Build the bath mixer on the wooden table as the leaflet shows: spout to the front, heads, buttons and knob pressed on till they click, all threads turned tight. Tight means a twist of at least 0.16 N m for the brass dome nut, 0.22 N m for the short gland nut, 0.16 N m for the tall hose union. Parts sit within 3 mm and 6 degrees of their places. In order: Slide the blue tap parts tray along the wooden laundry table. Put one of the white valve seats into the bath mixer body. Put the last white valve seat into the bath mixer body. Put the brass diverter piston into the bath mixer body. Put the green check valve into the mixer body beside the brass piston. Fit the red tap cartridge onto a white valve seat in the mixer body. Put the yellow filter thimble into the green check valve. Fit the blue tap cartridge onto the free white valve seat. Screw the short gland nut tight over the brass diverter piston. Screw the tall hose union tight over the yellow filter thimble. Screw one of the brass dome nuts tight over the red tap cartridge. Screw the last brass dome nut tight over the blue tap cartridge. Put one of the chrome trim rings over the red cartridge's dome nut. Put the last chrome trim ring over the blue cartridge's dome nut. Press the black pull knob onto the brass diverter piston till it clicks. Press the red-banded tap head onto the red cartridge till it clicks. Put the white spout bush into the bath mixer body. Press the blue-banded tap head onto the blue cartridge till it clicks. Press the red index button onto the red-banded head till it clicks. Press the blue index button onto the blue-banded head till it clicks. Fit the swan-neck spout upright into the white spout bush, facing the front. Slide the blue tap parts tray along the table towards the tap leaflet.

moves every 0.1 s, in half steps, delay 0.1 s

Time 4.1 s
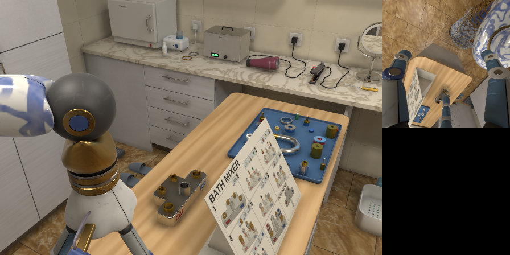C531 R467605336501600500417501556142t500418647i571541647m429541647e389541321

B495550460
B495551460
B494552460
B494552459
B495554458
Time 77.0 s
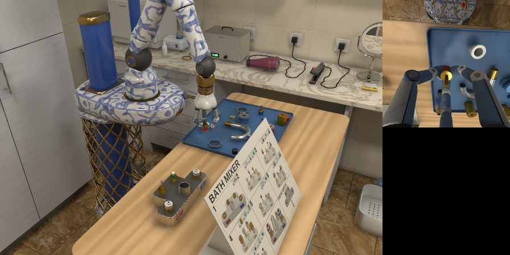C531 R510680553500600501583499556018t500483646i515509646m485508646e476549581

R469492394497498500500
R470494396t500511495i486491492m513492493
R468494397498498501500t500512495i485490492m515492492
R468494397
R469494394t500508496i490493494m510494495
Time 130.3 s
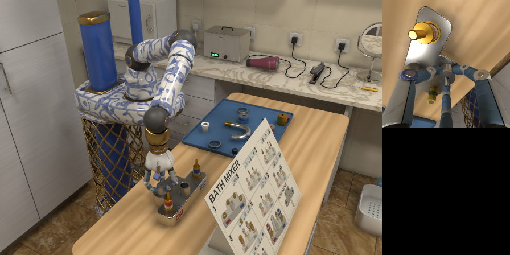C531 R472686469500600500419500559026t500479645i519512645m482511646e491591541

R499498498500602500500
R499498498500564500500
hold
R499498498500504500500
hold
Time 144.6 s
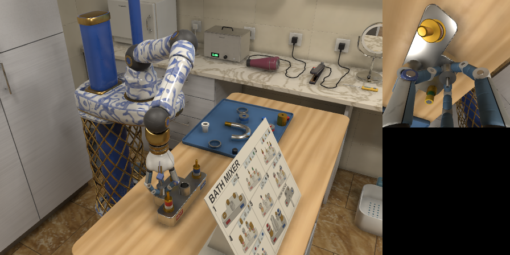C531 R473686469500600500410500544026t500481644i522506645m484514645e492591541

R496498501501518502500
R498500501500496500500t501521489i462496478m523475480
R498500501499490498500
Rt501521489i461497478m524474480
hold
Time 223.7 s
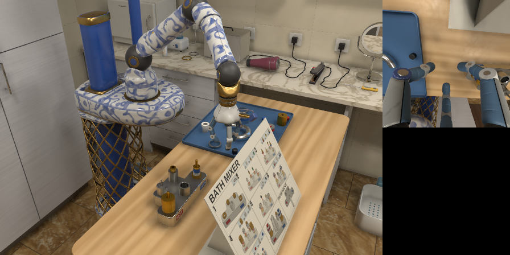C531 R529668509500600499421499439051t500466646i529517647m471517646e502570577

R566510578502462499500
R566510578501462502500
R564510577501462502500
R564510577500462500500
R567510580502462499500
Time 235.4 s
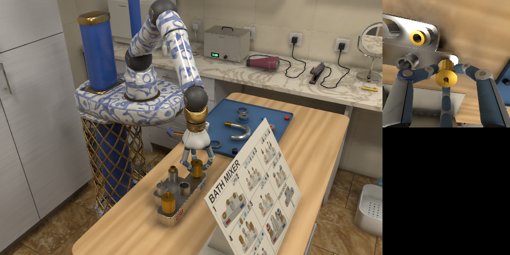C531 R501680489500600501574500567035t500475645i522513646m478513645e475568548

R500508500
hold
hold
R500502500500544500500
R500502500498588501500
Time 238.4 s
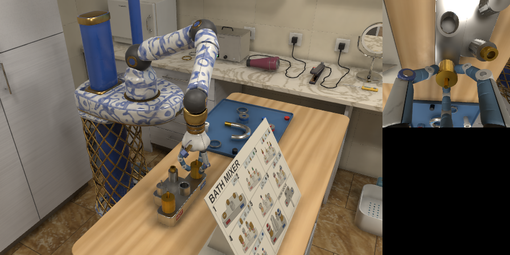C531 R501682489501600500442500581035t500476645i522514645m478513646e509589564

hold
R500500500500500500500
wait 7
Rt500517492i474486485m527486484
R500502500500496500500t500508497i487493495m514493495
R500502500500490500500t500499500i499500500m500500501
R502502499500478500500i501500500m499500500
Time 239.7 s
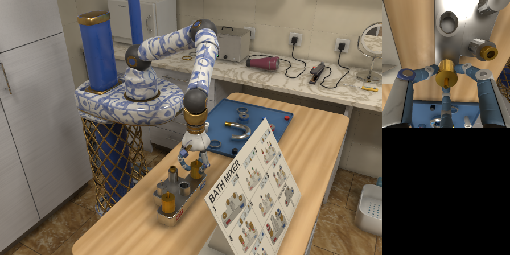C531 R501682489500600500441500581036t500475645i522514646m477513646e509589564

R502504499500462500500t500499500i501501500m499501500
R500502500500434500500t500498500i501500500m499501499
R498500501500408500500t500497500i502501500m498502500
R500498500500396500500t500494501i505502500m496503500e482478491
R500498500499392498500m496503500
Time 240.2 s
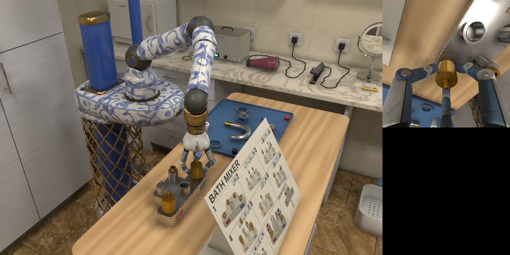C531 R501682489500600500407500536043t500471645i525516646m474515646e507586563

R500500500499392498500t500496501
R498500501500392500500m498500500
R500498500500392500500t500498500e478482489
R501498502502394499500t500499500
R500498500502392499500
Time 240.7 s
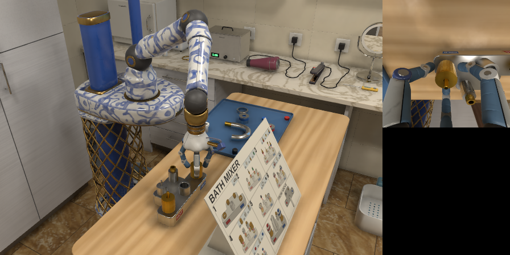C531 R501682489500600500419500441052t500466646i529517646m470517646e501579560

R498500501500392500500
R500500500499392498500
R500500500500394497500e476486489
R497498500502392499500
R498498501500392500500
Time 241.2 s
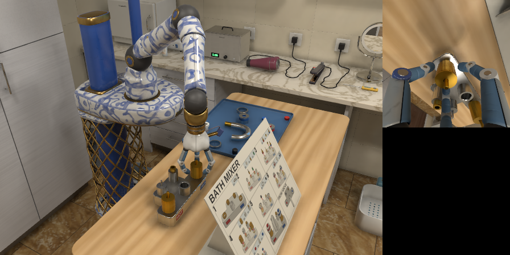C531 R501682489500600500506500400052t500466646i529518646m470517646e494574557

R500498500500392500500
R500500500500394500500
R500500500500394500500
R500500500502394499500
R500498500502392499500
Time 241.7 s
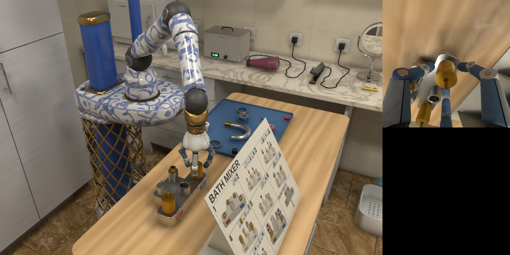C531 R501682489500600500587500451052t500466646i529518646m470517646e486571553

R500500500500392497500
R500500500499392498500
R500500500500392500500e477496488
R500498500500394500500
R500500500502394499500
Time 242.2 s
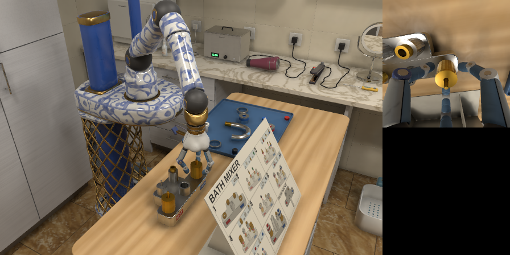C531 R501682489500600500588500547052t500466646i529518646m470517646e478569549

R500500500500394497500
R500500500499392498500
R500498500499392498500
R500498500500402500500e480502488
R500500500500438500500
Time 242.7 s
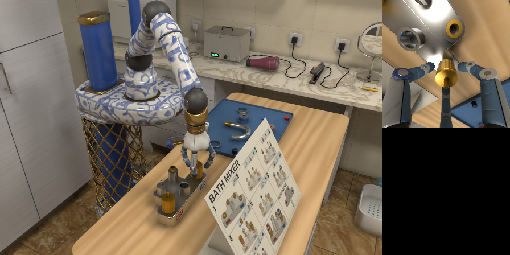C531 R501682489500600500509500600052t500466646i529518646m470517646e470568545

hold
hold
hold
Rt500505500i496497500m504498500
R500500500500504500500t500511500i491494500m509495500
R500500500500508500500t500511500i490494500m510495500
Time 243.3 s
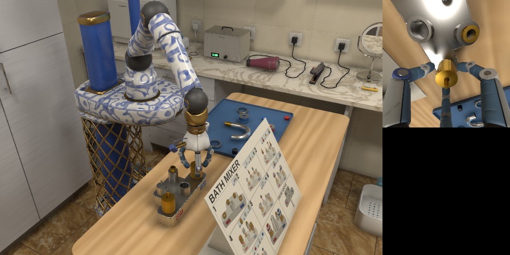C531 R501682489500600500491500600050t500467646i529517646m471516646e469569544

R500500500500510500500t500503499i496498499m504498499
R500500500500512500500t500510495i486492493m513493494
R500500500500522500500t500519491i475486486m523486487
R500500500500556500500t500523489i472484483m526484484
R498498501500590500500t500519491i475486486m522487487
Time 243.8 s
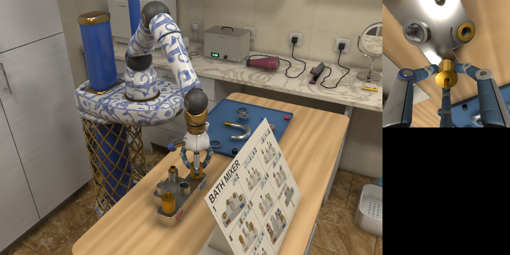C531 R501682489500600500503500600035t500474646i523513646m478513646e469569544

R498498501501606502500t500516493i479488489m518489490
R498498501501608502500t500518492i477486488m521488489
R498498501501608502500t500520490i475485485m524486486
R498498501500608500500t500521490i473484484m525486485e535504518
R498498501500608500500
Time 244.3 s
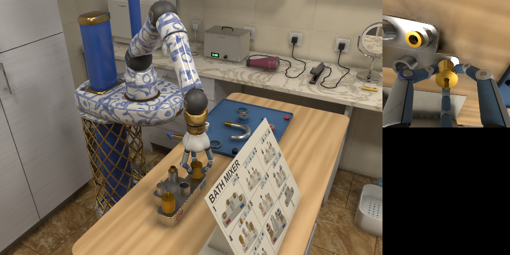C531 R501682489500600500582500558035t500475646i522513646m478512645e476569547

R501498502500608503500
R501498502501608502500i474483484
R500498503500608500500
R500498503500608500500
R501498502501608502500
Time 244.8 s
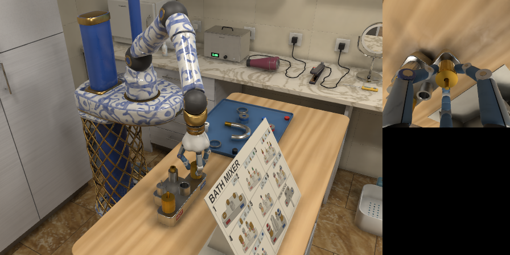C531 R501682489500600500593500462035t500475645i523513646m478512645e484570552

R501498502501608502500
R501498502501608502500
R501498502501608502500e535516518
R501498502498608501500
R503498500498610501500
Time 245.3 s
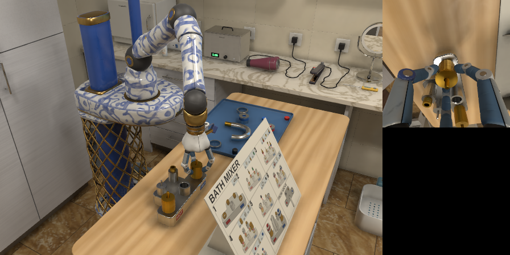C531 R501682489500600501518501402035t500475645i523513646m478512645e492574555

R502498499501608502500
R502498499501608502500
R502498499500608500500
R502498499500608500500
R502498499501608502500e530526515
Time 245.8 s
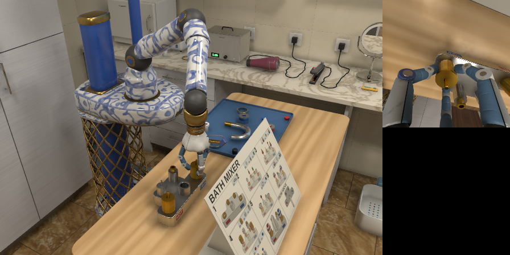C531 R501682489500600500426500433035t500475646i522513646m478512645e499578559

R502498499500610503500
R500498497498608501500
R500498497500608500500
R500498497501610502500
R499498498501608502500e523530510
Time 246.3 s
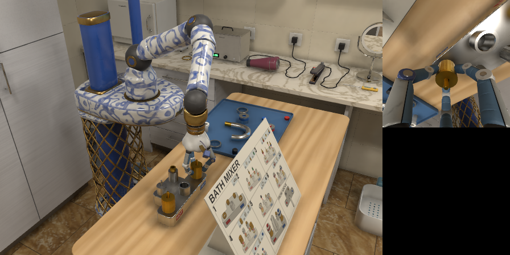C531 R501682489500600500404500527035t500475645i522514646m478512645e506585562

R499498498498600501500i474482484
R499498498498562501500
R499498498500524500500
hold
hold
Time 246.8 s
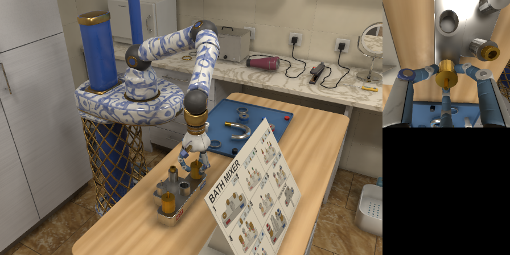C531 R501682489500600500442500582035t500475645i523513646m478513645e510590564

R499498498500496500500t500516493i480486489m519488490
R499498498500490500500t500505498i493495497m507496497
R499498498500478500500t500499500i501500500m500501500
R499498498500462500500t500499500i501500500m500501500
R500500500500434500500t500498500i502500500m499501500
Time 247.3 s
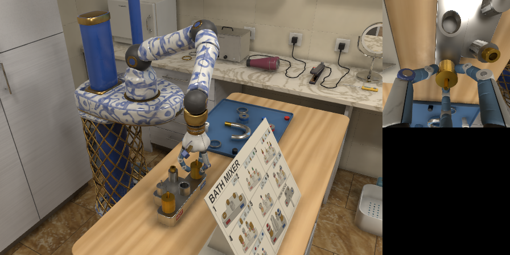C531 R501682489500600500436500577037t500474646i523515646m477513646e509589564

R498500501500408500500t500498500i502500500
R498500501500394500500t500495500i504502500m497503500
R498500501500392500500t500495500i504502500m495503500e481480489
R500498500502392499500t500495501
R500498500502392499500
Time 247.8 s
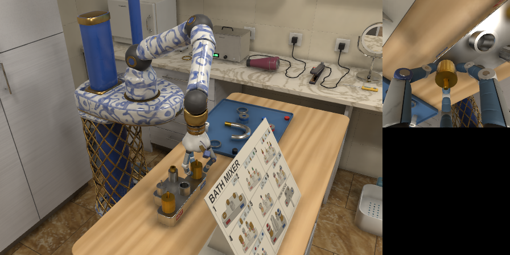C531 R501682489500600500400500507047t500469646i528516646m473516646e505583562

R498500501499394498500
R498500501499394498500e477480490
R500498500500392500500i501501501m500500501
R499498498500392500500
R499498498502394499500
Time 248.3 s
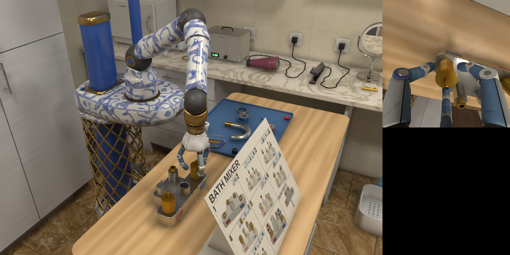C531 R501682489500600500441500420052t500466647i529517646m470517646e498578559

R500500500502394499500
R500500500499394498500e477486488
R500500500499392498500
R500498500500392500500
R500498500502392499500
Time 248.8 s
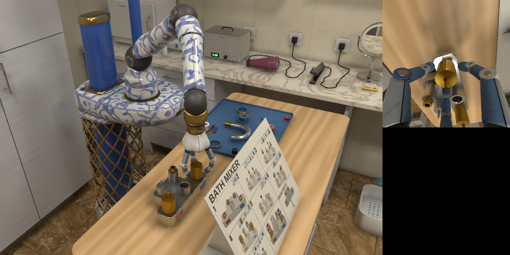C531 R501682489500600500535500406053t500466647i530518647m470517647e491573555

R500498500502392499500
R500500500500392500500
R500500500500394500500
R500500500500394500500
R500500500500394497500e474494487
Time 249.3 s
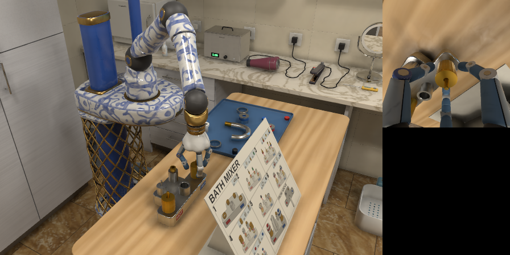C531 R501682489500600500598500479053t500466647i530518647m470517647e483570551

R500500500500394497500
R500498500500394500500
R500498500500394500500
R501498502500392500500
R500500500500392497500
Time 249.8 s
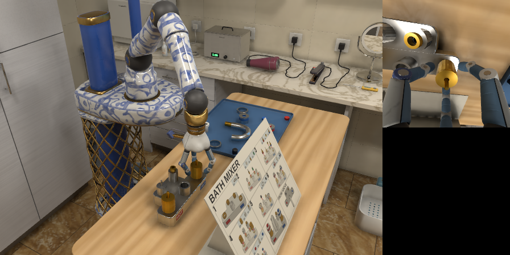C531 R501682489500600500571500570053t500466647i530518647m470517647e476569547

R500500500500392497500
R500500500500402500500
R501500502500438500500
hold
hold
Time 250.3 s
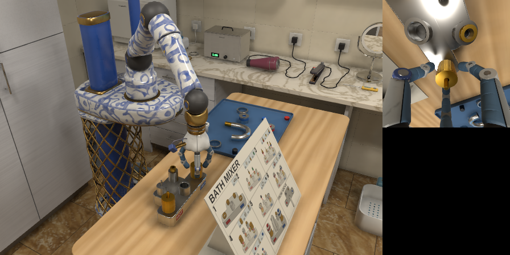C531 R501682489500600500492500600052t500466647i530518647m470517647e468569543

hold
Rt500506500i495497500m506497500
R500498500500504500500t500511500i490494500m511494500
R500498500500508500500t500503499i495497498m505497498
R500500500500510500500t500511496i485491494m514492494
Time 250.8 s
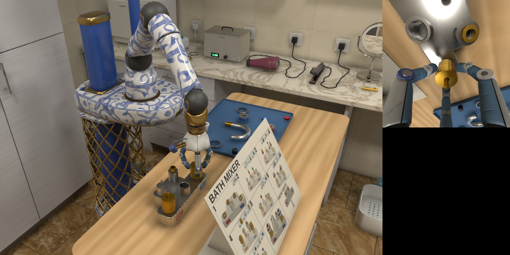C531 R501682489500600500493500600039t500473647i525514647m476514647e468569543

R500500500500514500500t500519491i476486487m523487487
R500498500500522500500t500524489i471483483m529484483
R500498500500554500500t500522490e522498511
R500498500500590500500i471485483
R498498501498606501500m527484484
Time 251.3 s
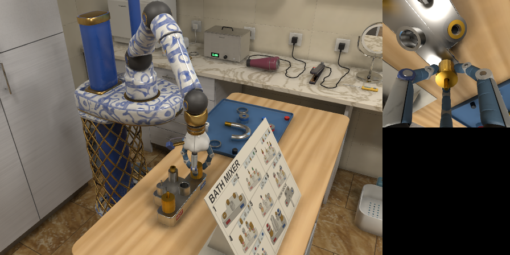C531 R501682489500600500524500597035t500475645i523512646m479513645e471569545

R498498501500608503500
R498498501501608502500
R498498501500608500500
R498498501500610500500
R498498501501610502500
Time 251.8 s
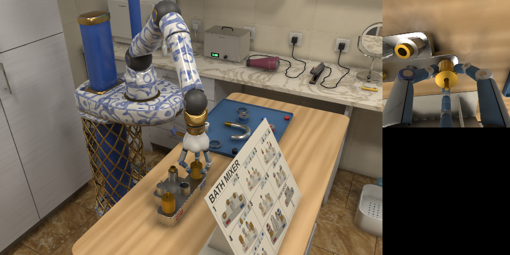C531 R501682489500600500595500531035t500475645i523513646m478512646e478569548

R500498500501608502500e535510518
R500500500501608502500
R498498501501608502500
R498498501500608503500
R498500501498610501500i471486483
